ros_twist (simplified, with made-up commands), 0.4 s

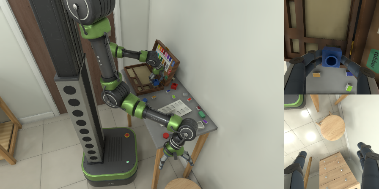R 399 -466 888, 20 -16 -97, 98 2 20, 126, tips 0 -75 146, 12 74 147, -12 74 147. L 396 196 862, -9 6 -99, 96 26 -8, 38, tips 0 27 145, 12 -28 146, -12 -28 146. Base. Camera 192 -831 1700, 7 73 -68, 100 -8 2

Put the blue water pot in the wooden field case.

right_twist: {linear: {x: 0.000, y: 0.000, z: 0.000}, angular: {x: 0.00, y: 0.00, z: 0.00}}
right_gripper: {position: 0.126}
right_thumb: {thumb_x: 0.000, thumb_y: 0.000, thumb_z: 0.000}
right_index: {index_x: 0.000, index_y: 0.000, index_z: 0.000}
right_middle: {middle_x: 0.000, middle_y: 0.000, middle_z: 0.000}
left_twist: {linear: {x: 0.004, y: 0.001, z: -0.027}, angular: {x: -0.05, y: 0.06, z: 0.02}}
left_gripper: {position: 0.023}
left_thumb: {thumb_x: 0.000, thumb_y: 0.000, thumb_z: 0.000}
left_index: {index_x: 0.000, index_y: 0.000, index_z: 0.000}
left_middle: {middle_x: 0.000, middle_y: 0.000, middle_z: 0.000}
cmd_vel: {linear: {x: 0.000, y: 0.000}, angular: {z: 0.000}}
